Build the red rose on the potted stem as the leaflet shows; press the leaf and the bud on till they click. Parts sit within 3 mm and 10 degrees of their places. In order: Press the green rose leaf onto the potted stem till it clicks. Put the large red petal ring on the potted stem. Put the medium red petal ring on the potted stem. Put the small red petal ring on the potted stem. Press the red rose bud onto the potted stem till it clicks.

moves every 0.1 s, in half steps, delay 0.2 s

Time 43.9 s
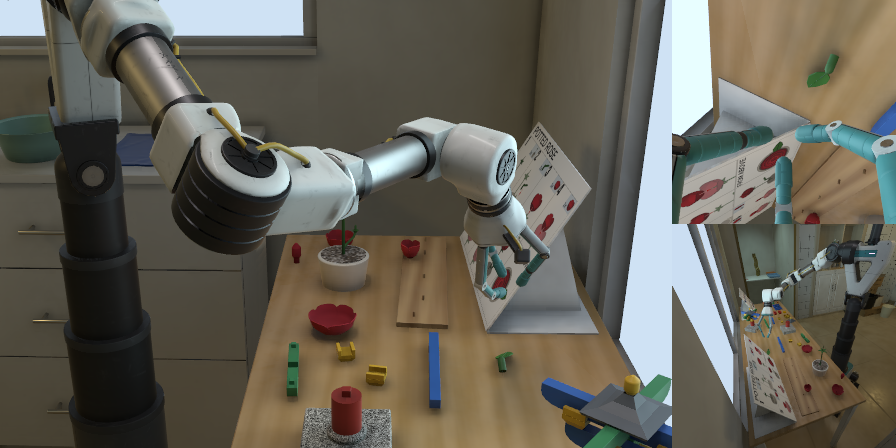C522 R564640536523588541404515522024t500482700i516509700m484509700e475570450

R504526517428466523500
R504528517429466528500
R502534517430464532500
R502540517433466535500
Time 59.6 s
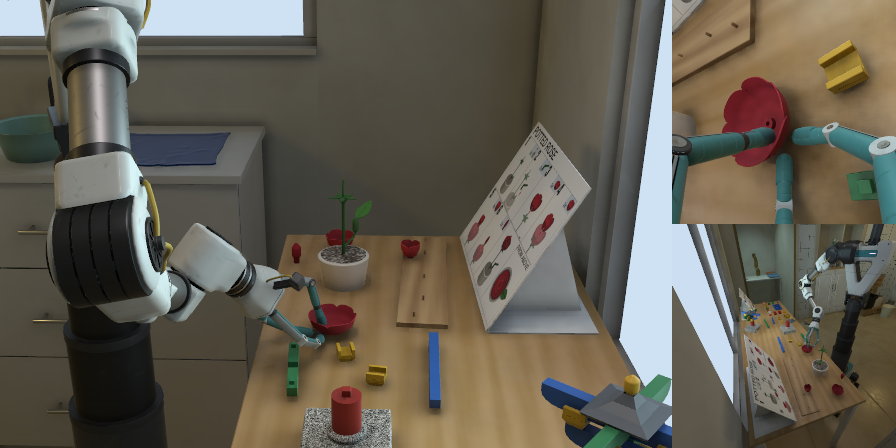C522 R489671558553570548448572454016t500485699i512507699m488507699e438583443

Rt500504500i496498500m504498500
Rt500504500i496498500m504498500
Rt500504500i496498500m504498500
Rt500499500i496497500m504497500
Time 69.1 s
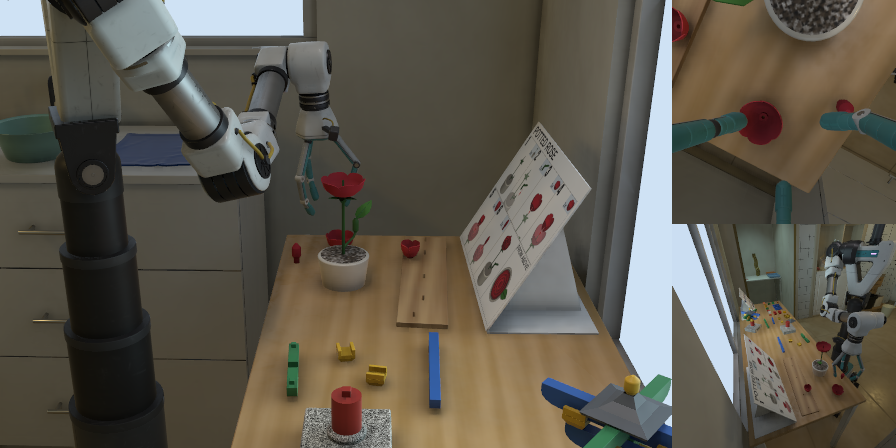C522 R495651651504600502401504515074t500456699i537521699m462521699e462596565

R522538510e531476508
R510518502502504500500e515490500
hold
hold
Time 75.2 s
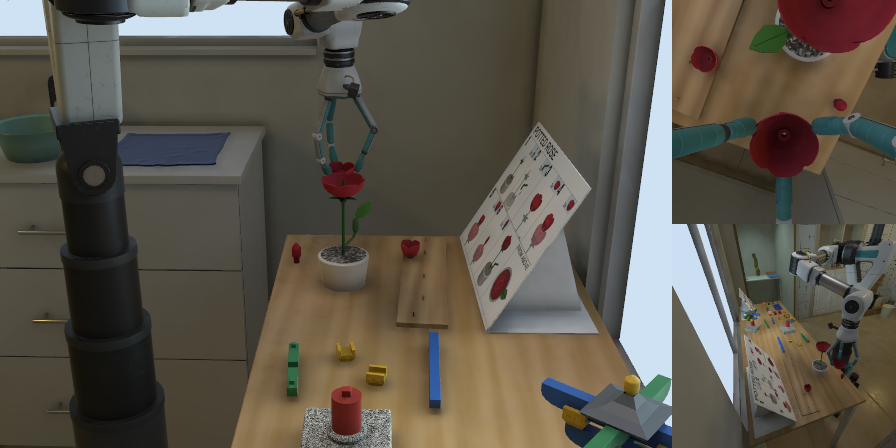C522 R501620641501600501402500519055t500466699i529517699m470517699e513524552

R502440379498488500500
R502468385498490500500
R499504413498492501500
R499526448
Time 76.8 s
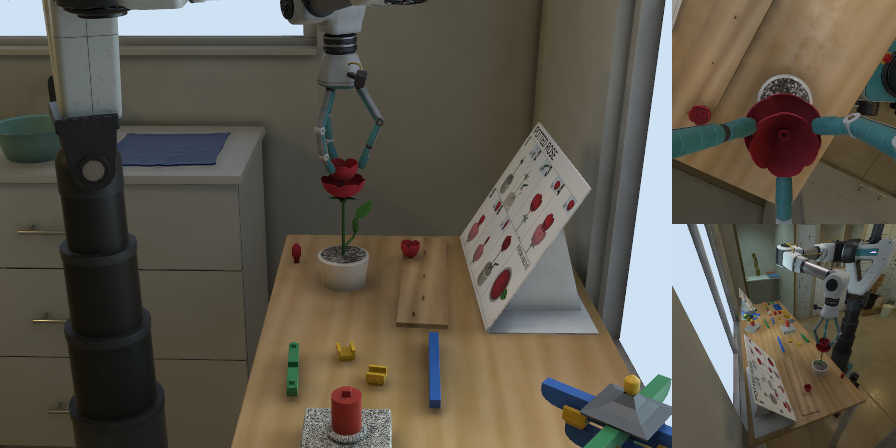C522 R501615614501600500401501510055t500466699i529517699m470517699e519520527

R498518501
R498516501
R496516501
hold
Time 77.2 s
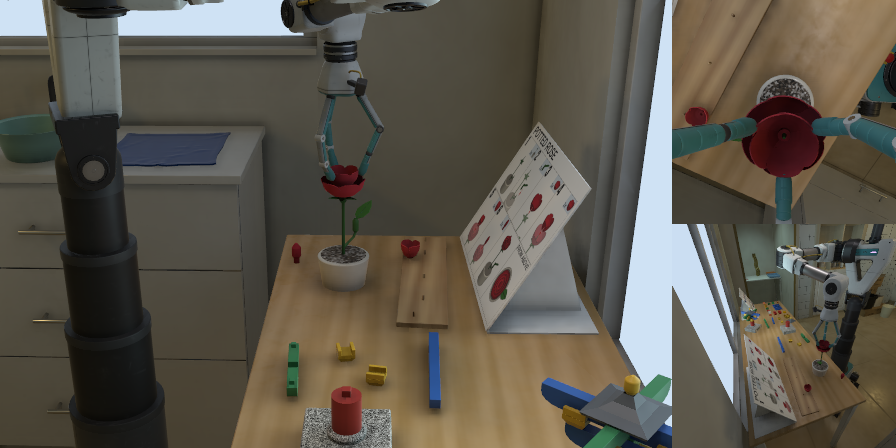C522 R502619614501600500401501510055t500466699i529518699m470517699e519522528

hold
hold
Rt500503499i496497499m505499499
Rt500501500i499499500m502500500
Rt500499500i500501500m499500500
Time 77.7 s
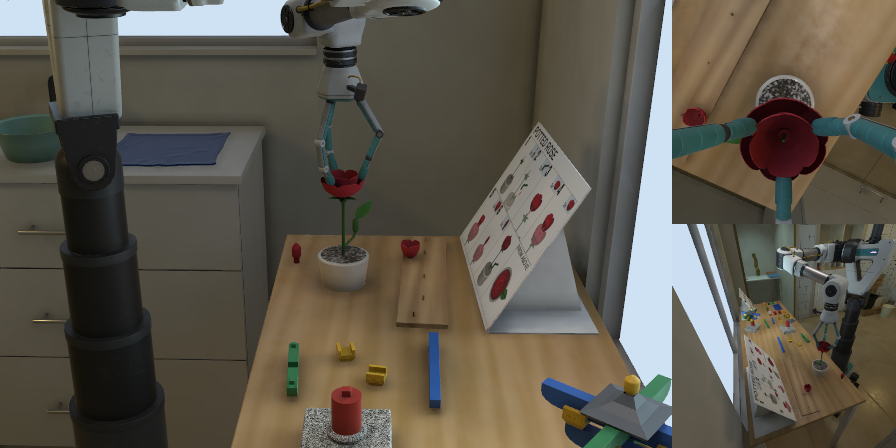C522 R501620614501600500401501510055t500466699i529518699m470517699e519523528

Rt500498500i501501500m498500500
Rt500498500i502502500m498501500
Rt500497500m498502500
Rm498502500
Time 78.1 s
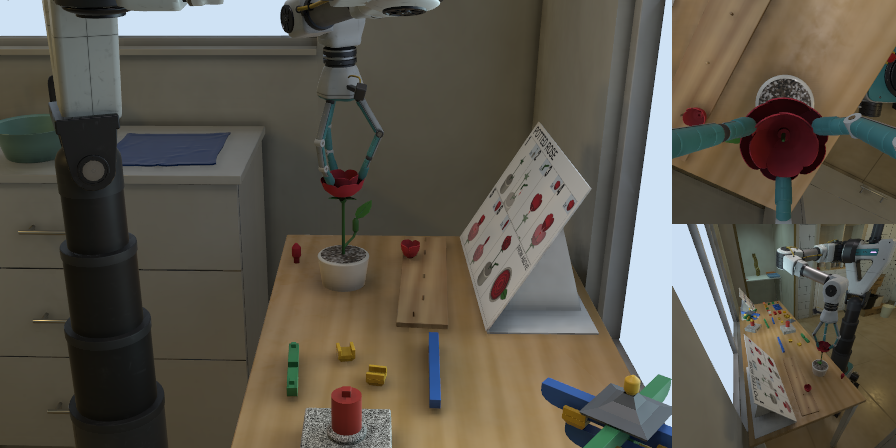C522 R501620614501600500401501510057t500465699i530518699m469517699e519523528

Ri502502500m497502500
Rt500497500
Ri503502500m497503500
Rm497503501
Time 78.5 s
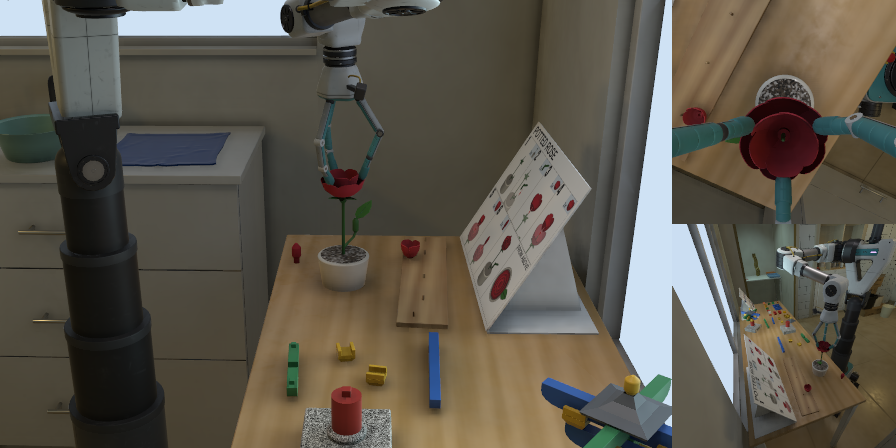C522 R501620614501600500401501510059t500464699i530519699m469517699e519523528

Rt500497501m496503501
Ri503502501m496503501
hold
Rt500496501i504502501m495504501
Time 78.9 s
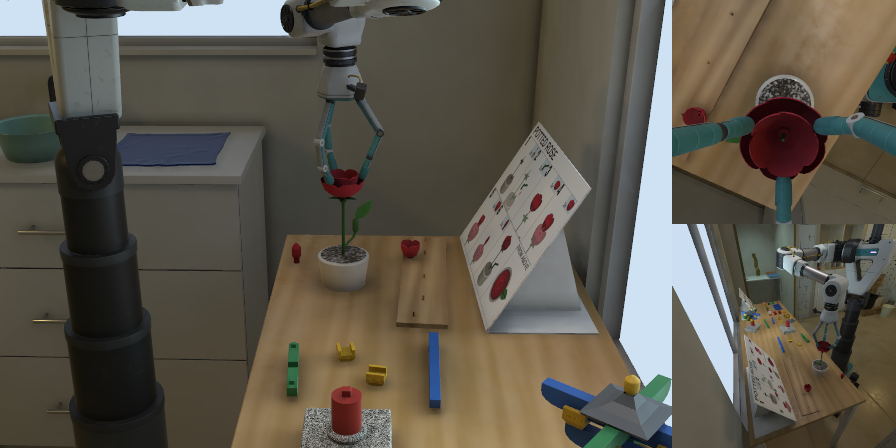C522 R501620614501600500401501510059t500464699i531519699m469518699e519523528

R498492501
R500478502
R501458513500504498500m495504501
R504434534500512498500t500501499i499499500m502499500
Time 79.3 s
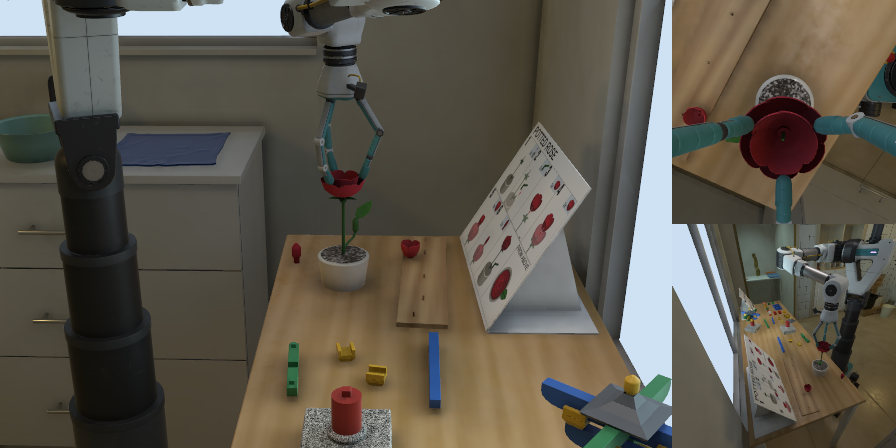C522 R501619614501600500401501510067t500460700i534520700m465521700e519522528

R513446563500528500500t500502499m503498500
R530484592500546502500
R544534602500558502500t500501500i499499500m502498500
R555568592501564502500e478546579
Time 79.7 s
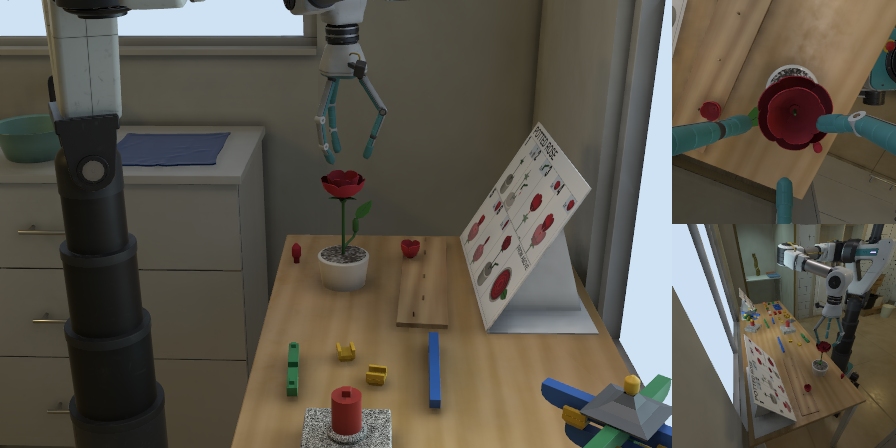C522 R504611623502600500403501524064t500462699i533520700m466520700e518519535

R566588572502564500500t500505500i495497500m505497500
R576604552502564499500
R582614533502560499500t500501500i499499500m502499500
R588620520502556499500t500507499i491494498m510494498
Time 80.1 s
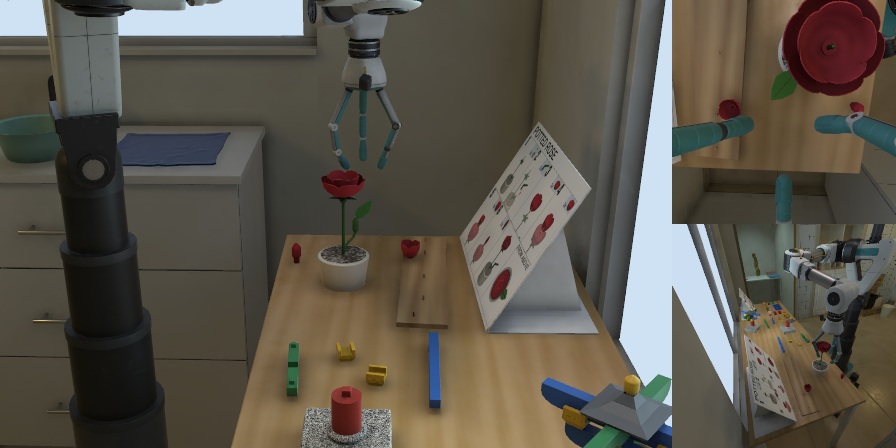C522 R515625637500600499419500559056t500466699i529517700m470517700e514528548

R585620505500548498500t500502500i499499499m501499499
R578616495500538498500t500506499i492495498m508495498e469572531
R562602491501526496500t500498501i504502501m496502501e470562528
R542582490501516496500i503502501e474550520
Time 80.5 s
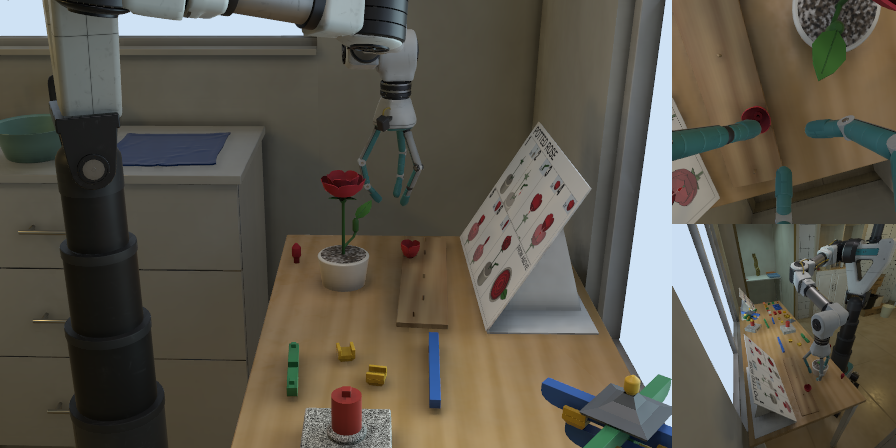C522 R530646639499600499441500580046t500470699i525514699m475514699e509542555

R522554493501510496500e480538514
R507528498t500499500e488520505
Re495508503
hold
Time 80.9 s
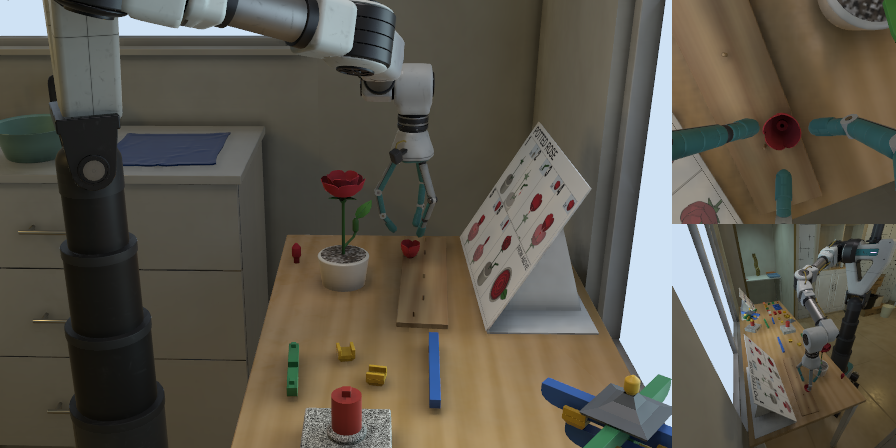C522 R536657637500600500447500585051t500468700i528516699m472516700e505549558

R498498500500500500500
hold
hold
R498512501e497514503
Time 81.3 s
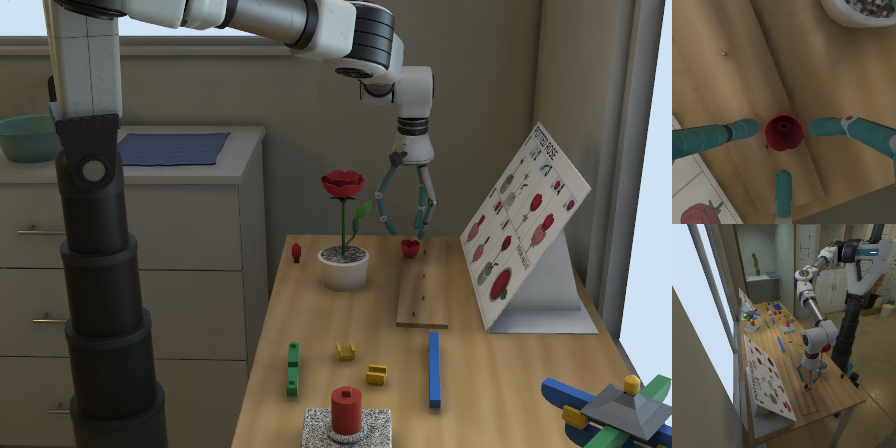C522 R536657637500600500447500585051t500468700i528516699m472516700e505549558

R498524501e492522506
R498530501
R498526501
R496522501
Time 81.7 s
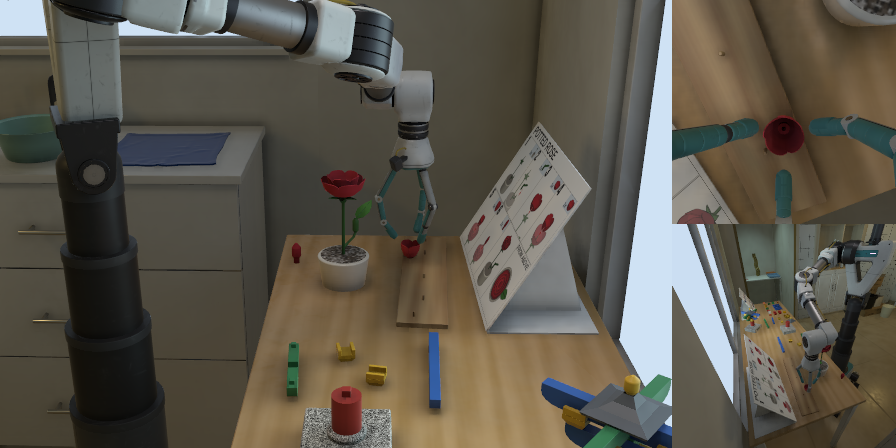C522 R536661637500600500447500585051t500468700i528516699m472516700e505552558

R496516499
R496510499
R498506500
hold
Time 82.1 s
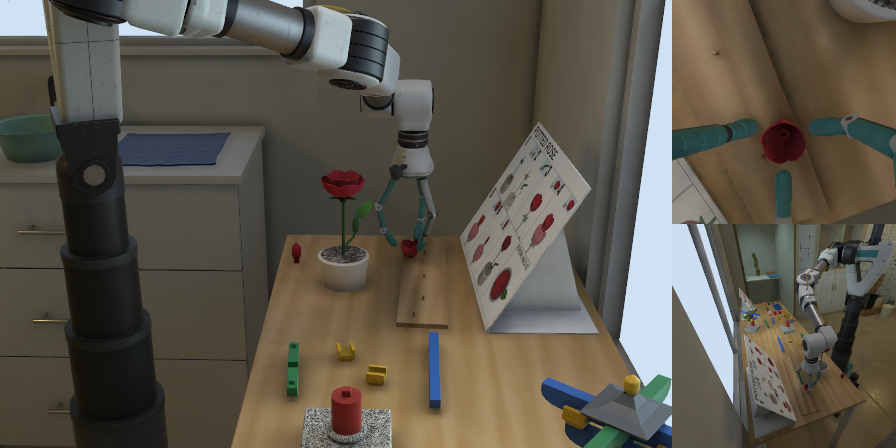C522 R536664637500600500447500585051t500468700i528516699m472516700e503554559

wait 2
Rt500503500i498499500m503499500
Rt500509500i493496500m508496500
Rt500502500i498499500m502499500
Rt500505499i494496499m506496499
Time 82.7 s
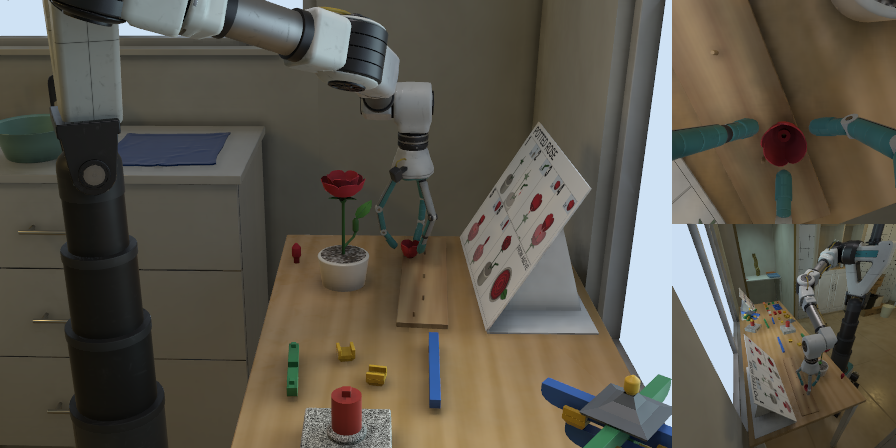C522 R536665637500600500447500585045t500472700i526515699m475514700e503555560

Rt500503500i498499500m502498500
Rt500505500i496498500m505497500
Rt500501500i498499500m503499500
Rt500502499i494496498m506497498
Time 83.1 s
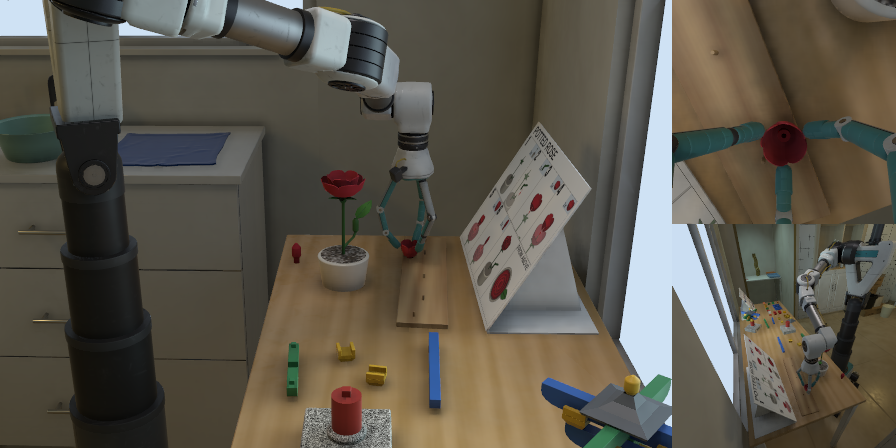C522 R536665637500600500447500585038t500475700i523513699m478512700e503555560

hold
Rt500503499
Ri495498499m504498499
hold
